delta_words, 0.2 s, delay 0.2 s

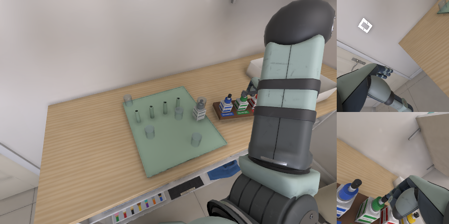R 354 464 530, -2 94 33, 21 -32 92, 0, tips 18 37 68, 14 42 105, 5 37 63, -9 34 56. L -493 395 84, 0 100 0, 54 0 -84, 81, tips 13 10 103, 18 -89 104, 3 -89 105, -11 -90 102. Base. Head -33 48. Camera 599, 0 75 66, 100 0 0

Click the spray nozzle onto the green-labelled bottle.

R right 1 down 6 near 1 tipnear 1t500500500i500497499m500500500r500500500 L away 1 tipaway 0 B500500500
